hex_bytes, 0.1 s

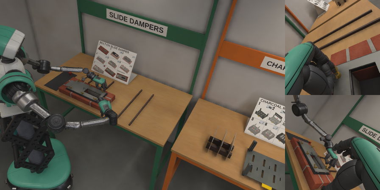R -204 1159 1169, -31 76 57, -35 -65 68, 96, tips 15 -8 124, 21 102 125, 4 103 125, -13 103 121, -27 98 105. L -232 1327 1546, 29 94 -17, -91 33 24, 0, tips 21 -44 80, 16 -53 126, 6 -44 75, -10 -40 66, -22 -39 59. Base. Camera 1397, 5 66 75, 100 -8 0

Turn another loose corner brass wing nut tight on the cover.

80080080080080080000080080080080080080080080080080080080080080080080A802802800800800FFF800800800800800800800800800800800800800800800800800800
